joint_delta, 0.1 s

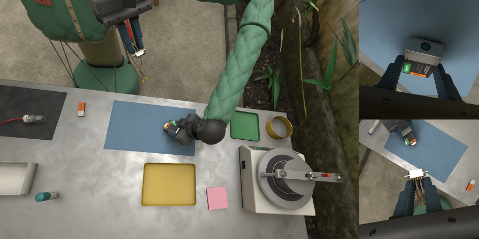R joints 112 -2 -73 98 -83 95 -111, 528 334 342, 25 18 -95, 58 -82 -1, 17. L joints -49 113 37 103 132 -79 75, 654 466 30, -29 -41 -86, 82 -58 0, 50. Torso joints 458. Camera 852 374 693, -33 16 -93, 7 99 14

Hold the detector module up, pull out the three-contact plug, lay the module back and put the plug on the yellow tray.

R493518490476496507472483 L500499500500500500499490
